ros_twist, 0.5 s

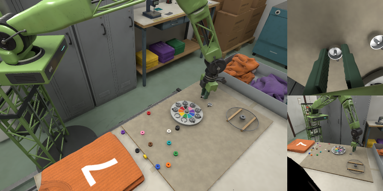R 989 -24 14, 0 0 -100, 14 -99 0, 24. Base. Camera 580 -760 741, 4 73 -68, 100 -6 -1

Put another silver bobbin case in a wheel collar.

twist: {linear: {x: -0.071, y: -0.054, z: 0.139}, angular: {x: 0.00, y: 0.00, z: 0.10}}
gripper: {position: 0.018}
cmd_vel: {linear: {x: 0.000, y: 0.000}, angular: {z: 0.000}}
